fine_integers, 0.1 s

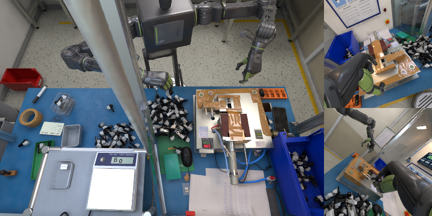R 430 -81 264, 27 46 -85, 21 83 51, 0, tips 16 39 124, 16 56 126, 6 45 64, -10 42 57, -22 42 52. L 435 275 238, -6 -31 -95, -98 20 0, 40, tips 15 -9 116, 15 -85 118, 6 -43 74, -10 -40 66, -21 -39 60. Base. Camera 863 -198 1014, -41 7 -91, 23 97 -3
43014,-8148,26366,4140,28086,7510,0,1557,3861,12414,1626,5563,12576,648,4485,6409,-1023,4239,5731,-2171,4157,5195,43467,27520,23788,18272,-22316,2950,4040,1463,-868,11639,1478,-8469,11767,627,-4349,7399,-963,-4023,6572,-2095,-3887,5970,0,0,0

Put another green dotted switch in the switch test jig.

42925,-3127,27308,4804,27747,8519,0,1700,4673,12147,1752,4719,12285,644,4433,6421,-1053,4181,5717,-2126,4109,5215,43842,23968,25363,17893,-21281,4515,4094,1420,-858,11691,1475,-8464,11771,629,-4375,7354,-969,-4055,6544,-2071,-3889,5986,12,-22,-1
